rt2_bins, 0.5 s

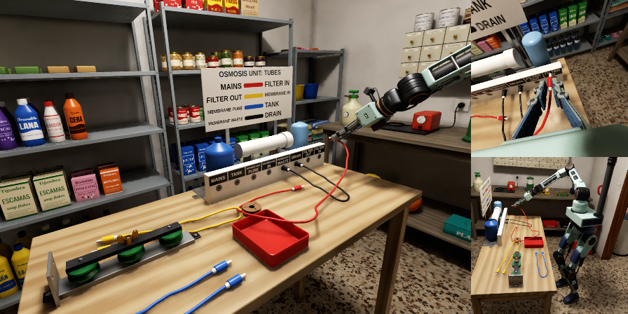R 500 -418 154, 76 -19 -62, -25 -97 -1, 15. Camera 182 513 379, 64 -70 -30, -75 -66 -4

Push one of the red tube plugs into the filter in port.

0 144 114 68 128 128 128 255
